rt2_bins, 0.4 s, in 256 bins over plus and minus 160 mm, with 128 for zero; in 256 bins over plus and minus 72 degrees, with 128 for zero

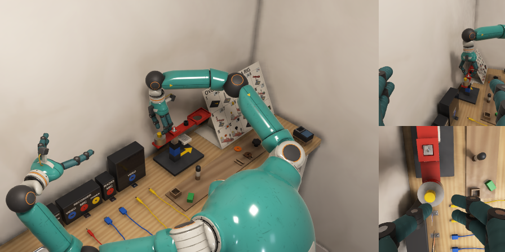R 534 -95 264, -2 -8 -100, -100 0 2, 26, tips 0 -22 146, 12 21 147, -12 21 146. L 465 343 473, 50 -87 -7, -87 -49 -12, 126, tips 0 75 145, 12 -74 147, -12 -74 147. Base. Camera -445 738 1297, 55 -56 -62, -70 -71 2

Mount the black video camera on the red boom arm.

0 112 93 128 126 119 138 120 128 110 128 128 146 128 128 146 128 128 128 128 128 128 128 0 128 128 128 128 128 128 128 128 128 128 128 128
